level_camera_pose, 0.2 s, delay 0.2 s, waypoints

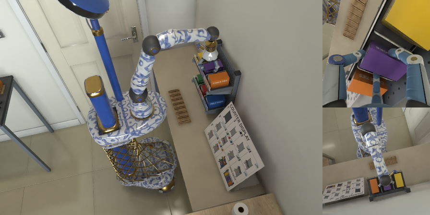R 206 1041 1102, 2 100 7, 98 -3 20, 61, tips 0 -36 146, 34 20 147, -34 20 146. Base. Camera 2217, -6 79 61, 100 8 0
R552760526502600507598497520061t500500500i500500500m500500500 B500500500

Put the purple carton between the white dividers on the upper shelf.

R552760525502600507598497520070t500494500i504503500m495503500
